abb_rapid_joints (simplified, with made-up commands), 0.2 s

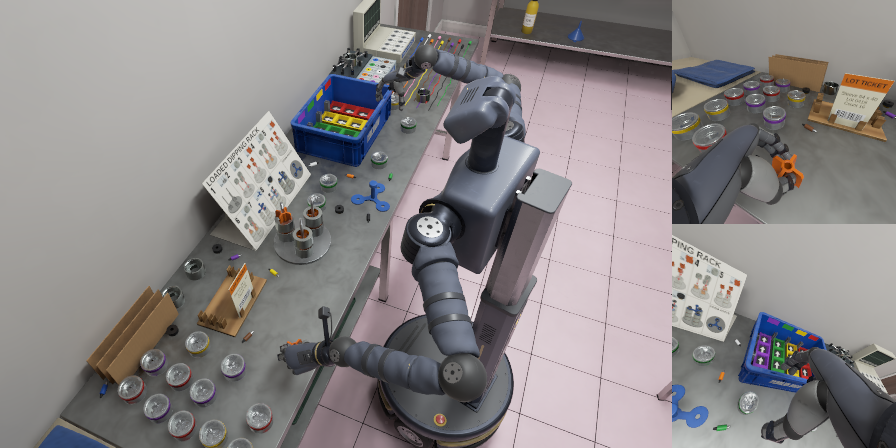R joints 71 70 -47 115 71 -86 46, 519 -331 313, 1 10 -100, 99 -10 0, 80, tips 15 -1 125, 23 94 126, 6 94 125, -10 40 66, -22 39 60. L joints 97 136 -132 125 29 -17 94, 283 505 71, 50 -36 -79, -57 -82 1, 17, tips 15 -33 123, 23 -63 125, 6 -65 125, -10 -41 57, -22 -41 52. Torso joints 722. Base. Camera -246 944 1305, 43 -52 -74, -80 -60 -4
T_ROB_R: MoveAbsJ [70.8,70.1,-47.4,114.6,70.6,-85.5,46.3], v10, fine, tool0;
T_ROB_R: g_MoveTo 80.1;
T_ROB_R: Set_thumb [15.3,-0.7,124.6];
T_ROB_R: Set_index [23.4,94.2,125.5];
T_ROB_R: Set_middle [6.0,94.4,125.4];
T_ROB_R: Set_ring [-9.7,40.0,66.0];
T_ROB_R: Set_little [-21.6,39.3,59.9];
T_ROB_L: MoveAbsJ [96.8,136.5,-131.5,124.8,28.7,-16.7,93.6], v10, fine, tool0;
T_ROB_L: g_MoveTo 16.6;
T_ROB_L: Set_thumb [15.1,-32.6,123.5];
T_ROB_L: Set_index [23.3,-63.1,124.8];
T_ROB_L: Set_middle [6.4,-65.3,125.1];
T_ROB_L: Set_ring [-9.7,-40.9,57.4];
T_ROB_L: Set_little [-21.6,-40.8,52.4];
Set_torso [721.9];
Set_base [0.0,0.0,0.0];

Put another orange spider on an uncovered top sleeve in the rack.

T_ROB_R: MoveAbsJ [70.8,70.0,-47.4,114.5,70.6,-85.5,46.3], v10, fine, tool0;
T_ROB_R: g_MoveTo 80.2;
T_ROB_R: Set_thumb [15.2,-0.7,124.5];
T_ROB_R: Set_index [23.3,94.4,125.5];
T_ROB_R: Set_middle [6.0,94.5,125.9];
T_ROB_R: Set_ring [-9.8,40.0,65.8];
T_ROB_R: Set_little [-21.0,39.4,59.7];
T_ROB_L: MoveAbsJ [84.1,126.7,-120.1,125.5,38.0,-14.8,94.1], v300, fine, tool0;
T_ROB_L: g_MoveTo 1.4;
T_ROB_L: Set_thumb [17.2,-50.3,117.3];
T_ROB_L: Set_index [22.6,-54.2,121.8];
T_ROB_L: Set_middle [5.6,-55.4,120.7];
T_ROB_L: Set_ring [-9.8,-41.0,57.1];
T_ROB_L: Set_little [-21.4,-41.2,51.4];
